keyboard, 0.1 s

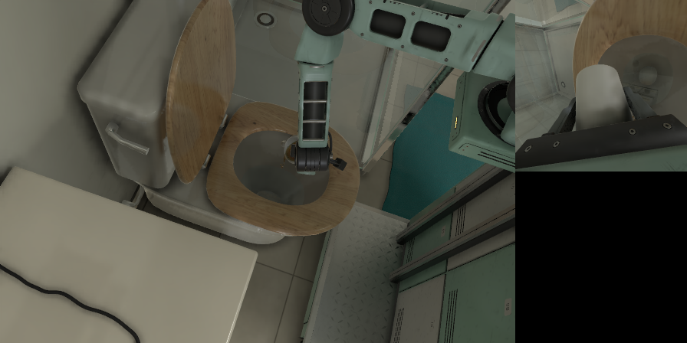R 268 1034 585, 15 83 54, -4 55 -83, 78. Camera 1548, 11 89 44, 99 -13 0

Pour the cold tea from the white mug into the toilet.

> r1 w2 i1 q2 l2 x10
